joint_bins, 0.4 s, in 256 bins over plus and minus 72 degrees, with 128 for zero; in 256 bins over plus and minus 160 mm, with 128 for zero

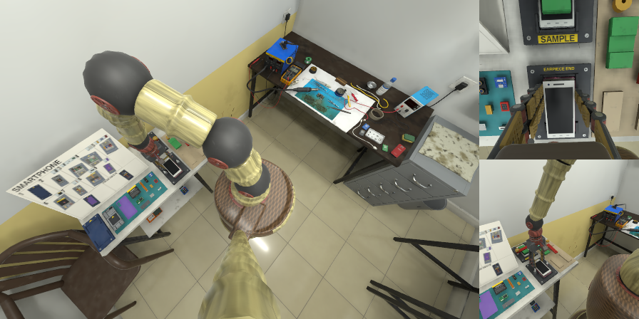R joints -8 19 36 99 0 25 22, 526 74 869, 0 0 -100, -24 -97 0, 55. Torso joints 271. Camera 5 144 1736, 18 -32 -93, -87 -49 0

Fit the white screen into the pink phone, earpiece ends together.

128 128 128 128 128 128 128 102 128
